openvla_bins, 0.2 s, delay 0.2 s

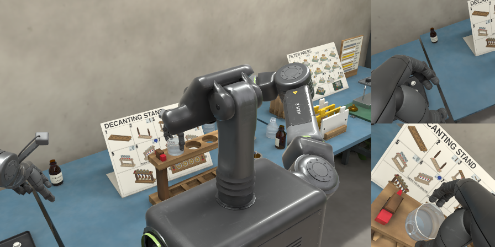R -37 64 1320, 4 88 47, -55 -38 75, 68, tips 16 4 124, 24 88 126, 6 88 125, -10 41 58, -22 42 53. L -348 171 942, 39 69 61, 55 36 -76, 40, tips 15 -19 125, 24 -74 125, 7 -74 125, -10 -40 66, -21 -39 60. Base. Camera 910, -4 -89 -45

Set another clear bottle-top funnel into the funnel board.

128 116 121 128 128 128 194 128 128 128 128 128 128 128 128 128 128 128 129 128 128 128 128 128 128 128 128 128 107 128 128 128 128 128 128 128 128 128 128 128 128 128 128 128 128 128 128
